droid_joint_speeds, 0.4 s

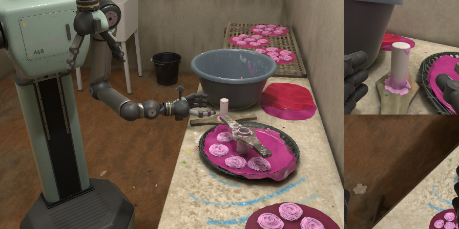R joints 146 2 -118 86 -70 58 80, 486 12 414, 0 0 -100, 0 100 0, 126, tips 0 -75 145, 23 74 147, 0 74 147, -23 74 147. L joints -13 -6 -2 112 68 -2 80, 420 489 82, 37 92 -7, 93 -37 1, 84, tips 0 52 145, 23 -49 146, 0 -49 146, -23 -51 147. Torso joints 679. Camera 1435 -361 798, -72 48 -49, 56 82 -2

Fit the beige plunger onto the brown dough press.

[0.00, 0.00, 0.00, 0.00, 0.00, 0.00, 0.00, 0.00, 0.000, 0.000, 0.000, 0.000, 0.000, 0.000, 0.000, 0.000, 0.000, 0.000, 0.000, 0.000, 0.08, 0.10, 0.15, -0.24, -0.12, -0.07, 0.20, 0.54, 0.000, -0.010, 0.000, 0.000, 0.035, 0.000, 0.000, 0.032, 0.000, 0.000, 0.034, 0.000, 0.000]
